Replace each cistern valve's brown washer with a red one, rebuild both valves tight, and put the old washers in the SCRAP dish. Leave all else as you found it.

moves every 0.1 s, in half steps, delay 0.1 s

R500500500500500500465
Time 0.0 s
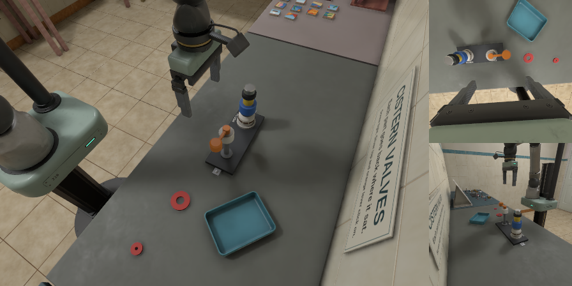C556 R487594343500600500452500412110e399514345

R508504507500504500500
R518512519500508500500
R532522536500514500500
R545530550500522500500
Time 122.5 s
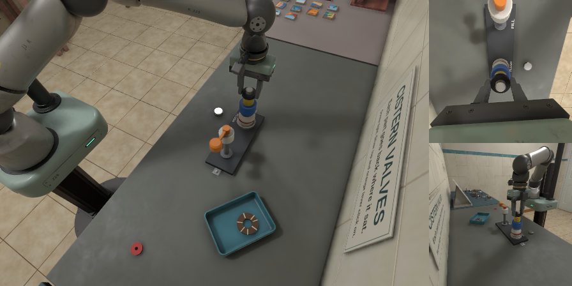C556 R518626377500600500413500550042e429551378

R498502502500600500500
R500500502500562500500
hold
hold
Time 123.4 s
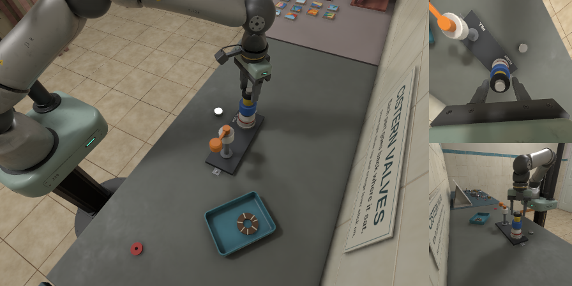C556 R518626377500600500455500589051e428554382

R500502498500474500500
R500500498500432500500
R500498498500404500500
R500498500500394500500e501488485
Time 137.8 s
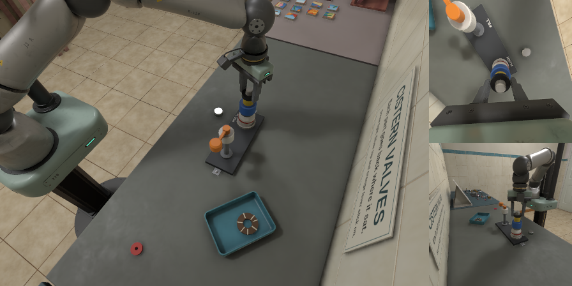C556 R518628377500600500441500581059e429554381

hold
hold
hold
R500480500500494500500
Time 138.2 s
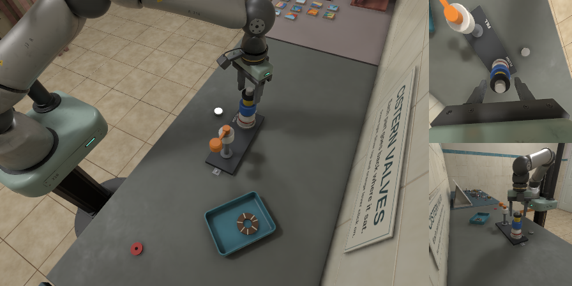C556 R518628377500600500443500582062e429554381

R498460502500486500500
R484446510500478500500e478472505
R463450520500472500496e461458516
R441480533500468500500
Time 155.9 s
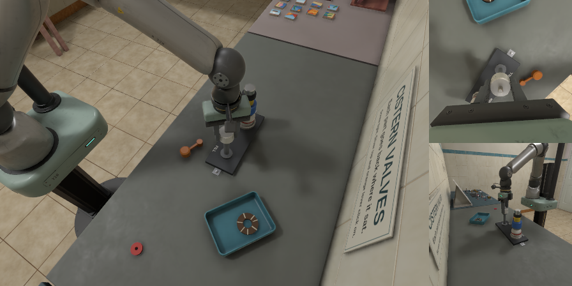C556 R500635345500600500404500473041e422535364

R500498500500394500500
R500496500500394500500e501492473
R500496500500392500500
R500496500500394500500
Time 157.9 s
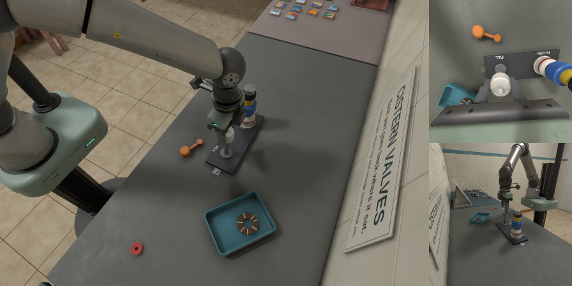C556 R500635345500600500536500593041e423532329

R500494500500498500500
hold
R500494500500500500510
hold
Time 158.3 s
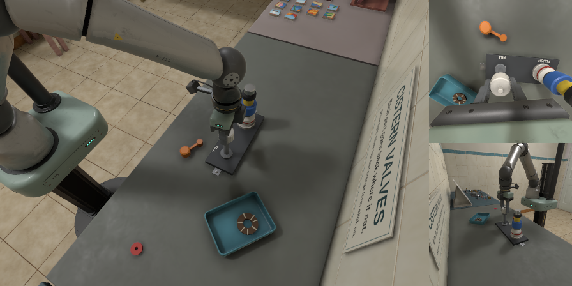C556 R500635345500600500533500595042e423532329

R498498500500500500500
R498502500
R498502500500508500500
R498502500500544500500
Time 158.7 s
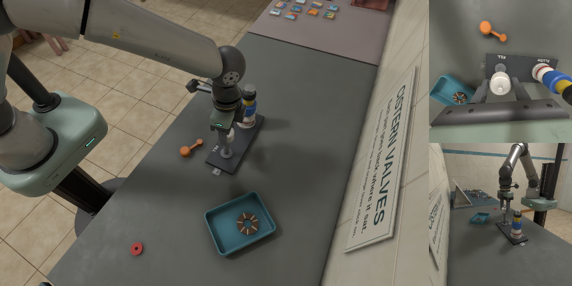C556 R500634345500600500533500594051e423532329

R500502500500584500500
R500500500500604500500
R500498500500606500500
R500500500500606500500
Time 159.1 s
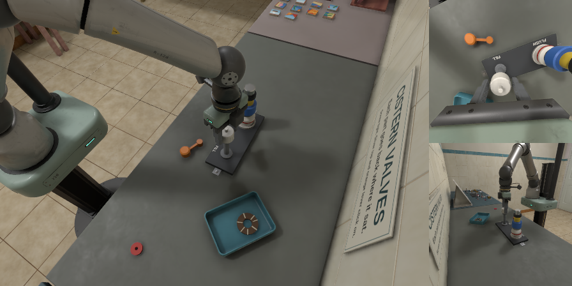C556 R500634345500600500582500557051e422531335

R500500500500606500500e500498537
R500500500500606500500
R500500502500606500500
R500502500500606500500
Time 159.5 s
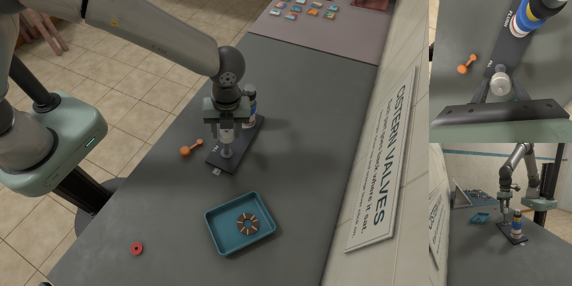C556 R500634345500600500599500490051e422530341

R500502500500606500500
R500500500500606500500
R500500500500606502500
R500502500500606500500e502506536
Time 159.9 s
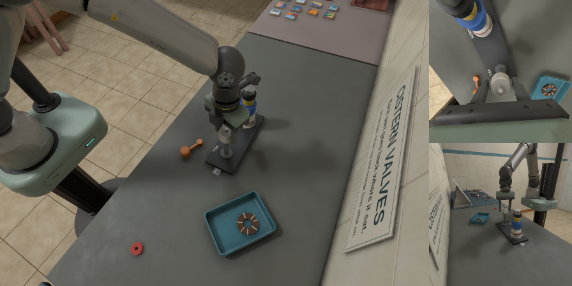C556 R500634345500600500562500421051e422531347

R500502500500606500500
R500500500500606500500
R500500500500606500500
R500500500500606500500
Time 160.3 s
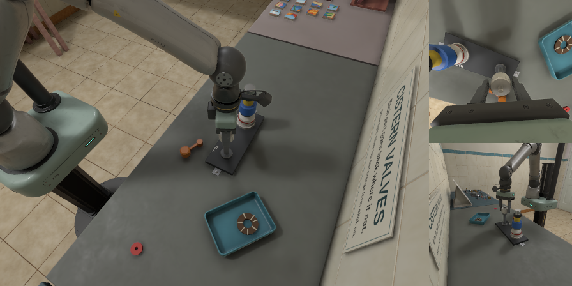C556 R501635345500600500476500403051e422532356

R500500500500606500500
R500500500500606500500e500512537
R500500500500606500500
R500502502500606500500
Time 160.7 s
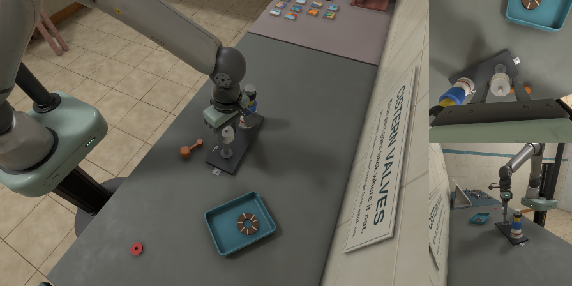C556 R500634345500600500418500442051e422534361

R500502500500608500500
R500500500500606500500
R500500500500606500500
R500500500500606500500e502520536
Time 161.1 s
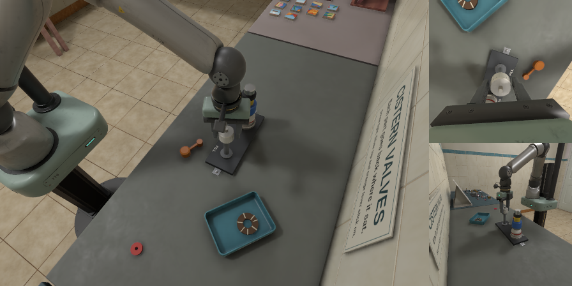C556 R500635345500600500404500529051e422538370

R498502500500606500500
R500502500500606500500
R500500498500598500500
R500500500500562500500
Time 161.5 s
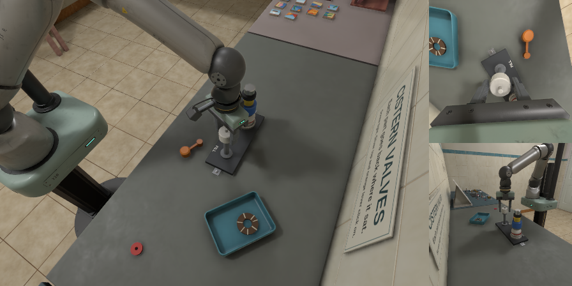C556 R500635345500600500454500589051e423542376

hold
hold
R500500500500500500460
R500500500500500500460
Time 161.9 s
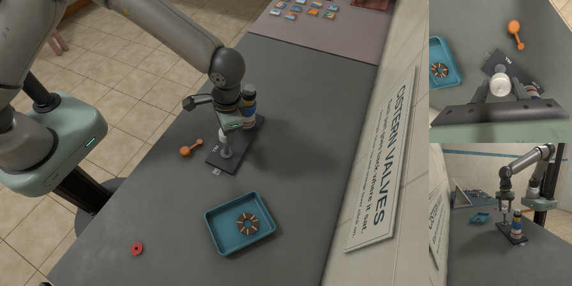C556 R500635345500600500471500596051e423543377

R500500500500500500460
R500500500500498500490
R500500500500492500490
R500498500500456500490
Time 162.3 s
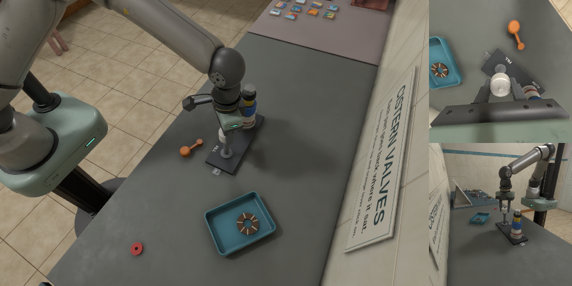C556 R500635345500600500471500596042e423543377

R500498500500416500500e498486482
R500498500500396500500
R500498500500392500500
R500498500500394500500
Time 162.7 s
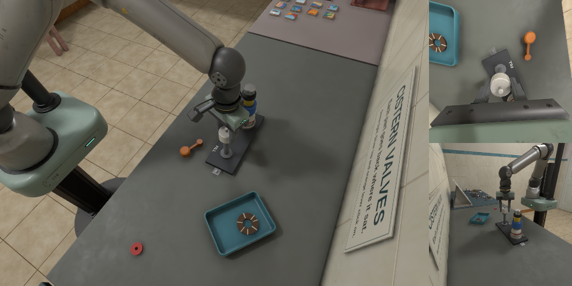C556 R500635345500600500420500560042e423539372

R500498500500394500500
R500498500500392500500
R500498500500394500500
R500498500500394500500
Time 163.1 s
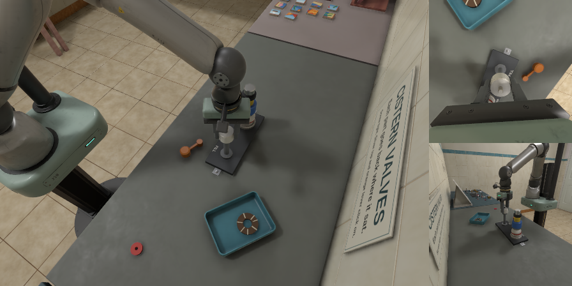C556 R500635345500600500401500483042e422535364

R500496500500394500500e497488474
R500496500500394500500
R500496500500394500500
R500496500502392500500
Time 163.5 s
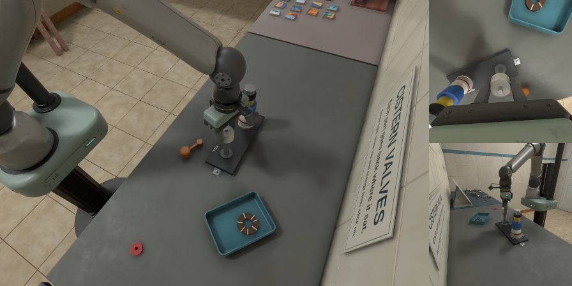C556 R500635345500600500444500417042e422533357

R500496500502394500500
R500496500500394500500
R500496500502394500500
R500496500502394500500e499494474
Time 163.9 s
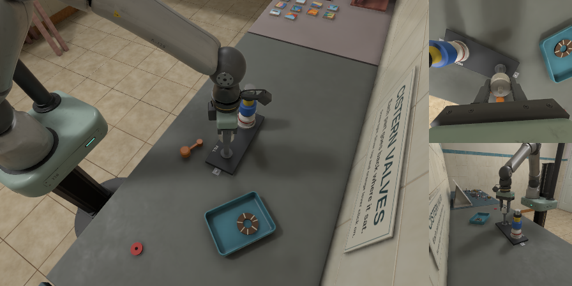C556 R500635345500600499512499401042e422531352

R500494500500394500500
R500494500500394500500
R500494500502394500500
R500494500500394500500
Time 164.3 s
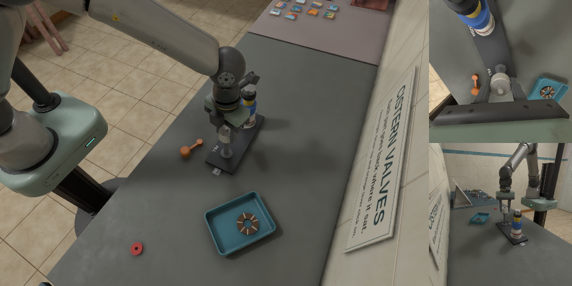C556 R500635345500600500585500448042e422530344

R500494500500394500500
R500494500500394500500
R500494500500394500500
R500494500500392500500
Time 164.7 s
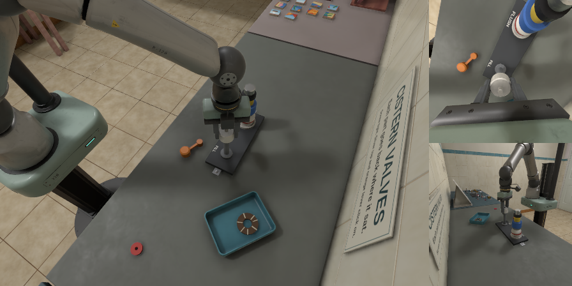C556 R500635345500600500599500515042e422530338

R500494500500392500500e499502476
R500492500500394500500
R500492500500402500500
R500492500500438500500
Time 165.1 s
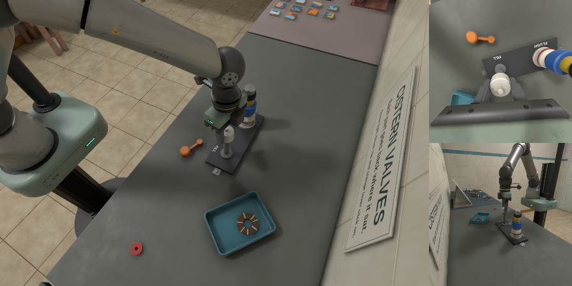C556 R500634345500600500549500587042e422532330

hold
hold
hold
R500492500500500500510
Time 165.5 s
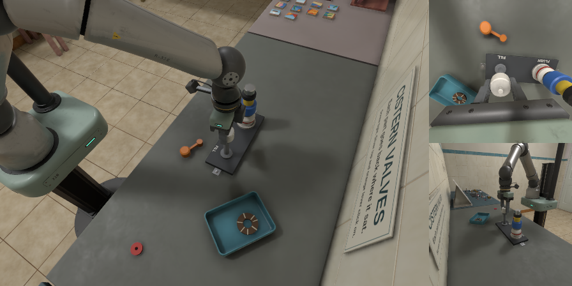C556 R500634345500600500532500595042e423532329

R500492500500500500509
hold
hold
R498504500500524500500
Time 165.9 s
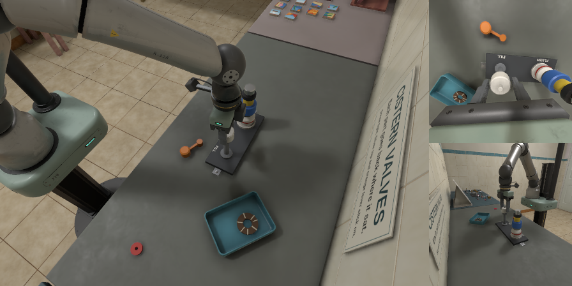C556 R501633345500600500532500595051e422531329

R498502500500568500500
R500502500500596502500
R500502500500606502500
R500502500500606500500
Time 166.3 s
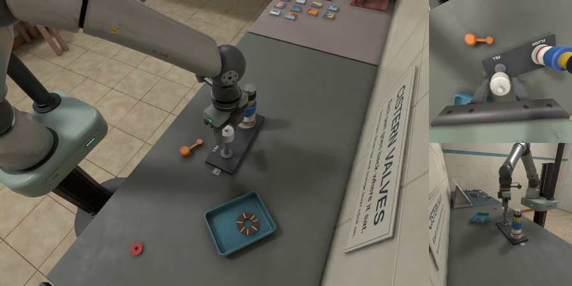C556 R500634345500600500582500557051e422531334

R500500500500606500500
R500500500500606500500e500498537
R500500500500606500500
R500500500500606500500
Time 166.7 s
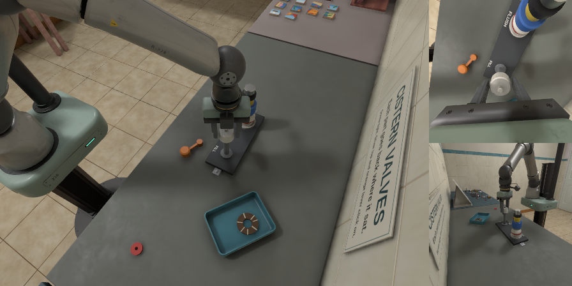C556 R500634345500600500598500480051e422530342

R500500498500606502500
R500502500500606502500
R500502500498606500500
R500500500498606500500
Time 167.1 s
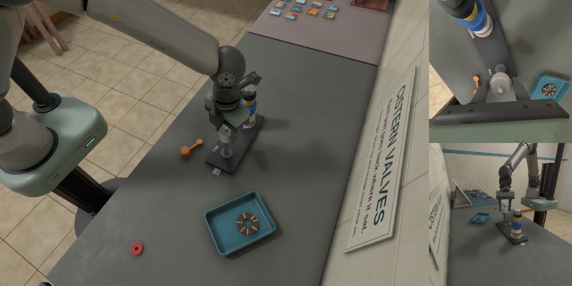C556 R500634345500600500561500421051e422530346

R500500500500606500500e500504537
R500500500500606500500
R500500500500606500500
R500500500500606500500
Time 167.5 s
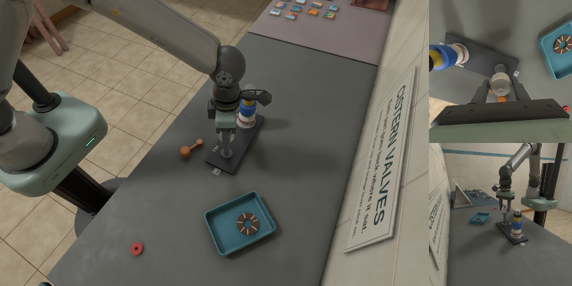C556 R500634345500600500476500403051e422532355

R500502500500606500500
R500502500500606500500
R500500500500606500500
R500500500500606500500e500514537
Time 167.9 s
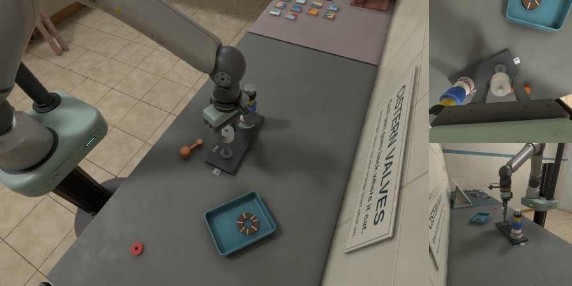C556 R500634345500600500413500451051e422534362

R500502500500606500500
R500500500500606500500
R500500500500606500500
R500502502500606500500
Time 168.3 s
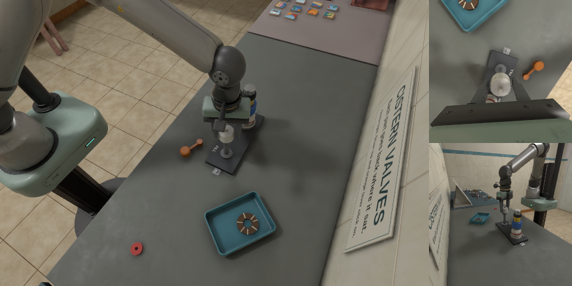C556 R500634345500600500404500528051e422537369

R500500500500606500500e502520536
R500500498500606500500
R500500500500608500500
R500502500500582500500
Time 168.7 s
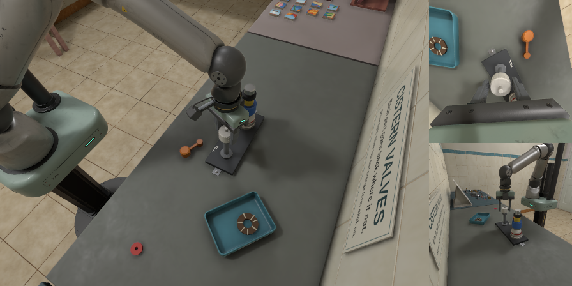C556 R500634345500600500455500589051e423542376

R500502500500538500500
R500500500
hold
R500498500500500500460
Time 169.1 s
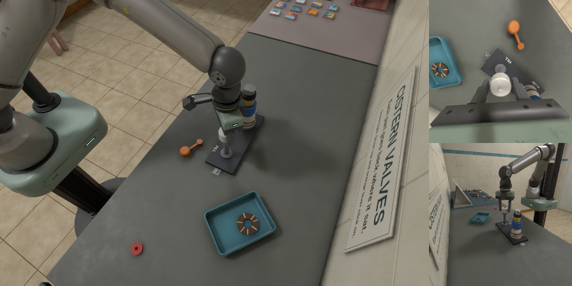C556 R500634345500600500471500596051e423542377

R500500500500500500460
R500500500500500500460
R500500500500500500490
R500500500500476500490
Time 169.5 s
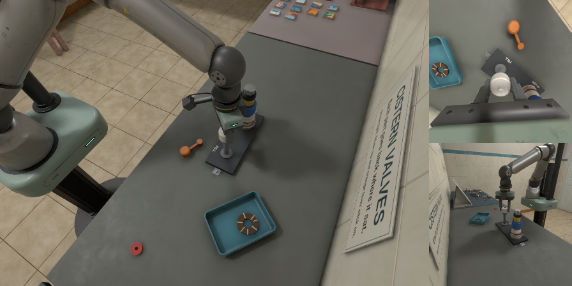C556 R500634345500600500471500596042e423542377

R500500500500432500490
R500500500500402500500
R500500500500394500500e497482474
R500500500500394498500
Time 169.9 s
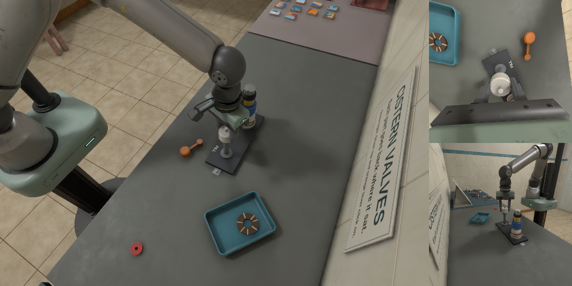C556 R500634345500600500420500559042e422539372

R500500500500394500500
R500498500500394500500
R500498500500394498500
R500498500500394500500
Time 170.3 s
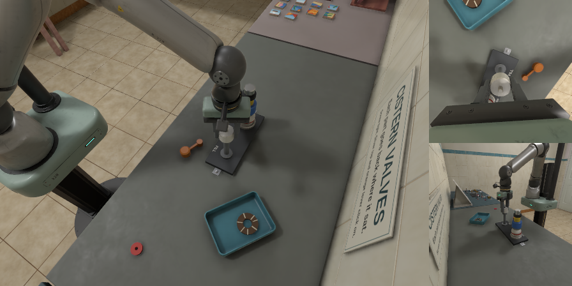C556 R500634345500600500400500494042e422536367

R500498500500392500500e498488472
R500498500502394500500
R500498500500394500500
R500498500500392500500
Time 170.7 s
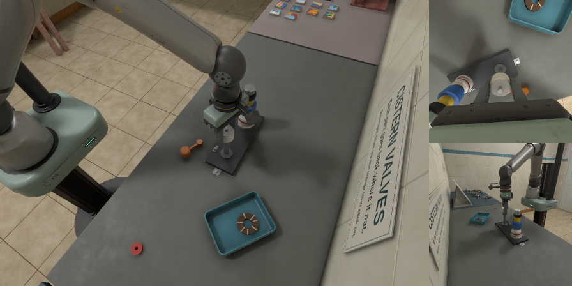C556 R500634345500600500444499417042e422533358

R500498500502394500500
R500496500502394500500
R500496500500394500500e499494474
R500496500502394500500
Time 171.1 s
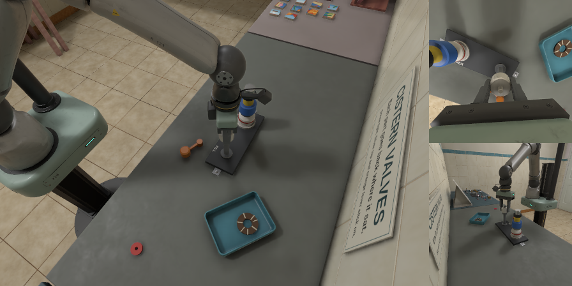C556 R500634345500600500511500401042e422531353

R500496500502394500500
R500496500500394500500
R500496500500394500500
R500496500500394500500
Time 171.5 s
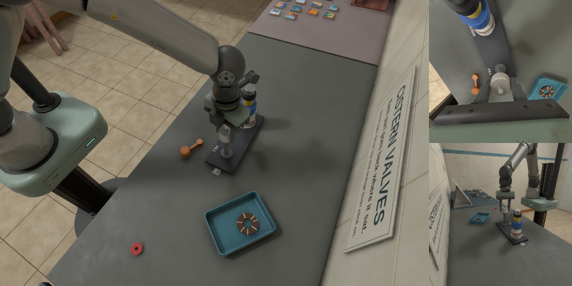C556 R500634345500600500585500448042e422530344

R500496500500394500500e501500473
R500496500500394500500
R500496500500394500500
R500494500500392500500
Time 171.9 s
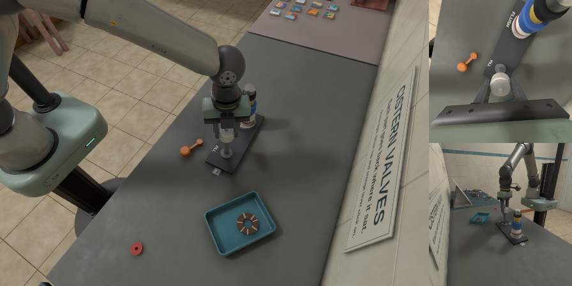C556 R500634345500600500597500525042e422530338

R500494500500392500500
R498498500500394500500
R500502500500394500500e503506475
R500500500500418500500
